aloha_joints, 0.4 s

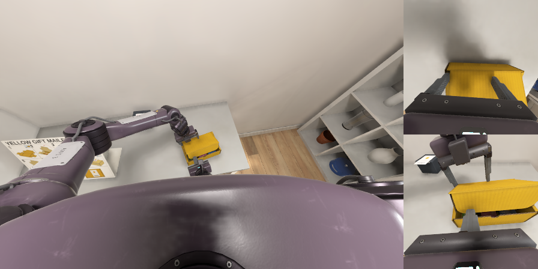R joints 5 22 -87 86 53 -28 30, 352 16 93, 79 23 -57, 29 -96 0, 0. L joints 57 20 -93 68 -54 -18 147, 474 45 92, 6 -16 -98, 29 -94 17, 99. Torso joints 910. Base. Camera 115 -5 842, 46 -3 -89, -7 -100 0
[0.987, 0.347, -1.629, 1.194, -0.943, -0.322, 2.573, 0.90, 0.084, 0.378, -1.513, 1.500, 0.932, -0.486, 0.515, 0.00, 0.910, 0.000, 0.000, 0.000]

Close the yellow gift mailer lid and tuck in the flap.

[0.986, 0.244, -1.650, 1.059, -1.005, -0.339, 2.581, 0.91, 0.084, 0.371, -1.509, 1.479, 0.921, -0.479, 0.527, 0.00, 0.909, 0.000, 0.000, 0.000]
